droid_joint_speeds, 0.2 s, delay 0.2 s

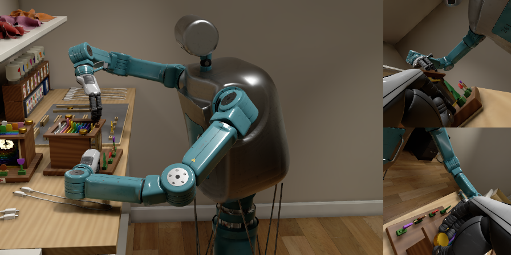R joints 112 46 -78 101 120 -76 -36, 486 -126 154, 0 0 -100, -6 100 0, 22, tips 15 28 124, 24 65 125, 7 65 125. L joints 66 30 -51 69 141 -81 -87, 511 66 28, -24 -73 -64, 20 60 -77, 0, tips 21 -44 81, 17 -50 125, 6 -44 75. Torso joints 178. Base. Camera 705 1598 638, -30 -91 -30, -95 31 1

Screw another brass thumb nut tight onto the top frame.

[0.33, 0.45, -0.31, 0.92, -0.97, 0.83, 2.33, 0.97, 0.005, 0.051, -0.016, -0.004, -0.018, -0.007, -0.005, -0.024, -0.012, 0.00, -0.01, 0.00, -0.03, 0.00, -0.02, -0.01, 1.00, 0.000, 0.000, 0.000, 0.000, 0.000, 0.000, 0.000, 0.000, 0.000, -0.001, 0.000, 0.000, 0.00]
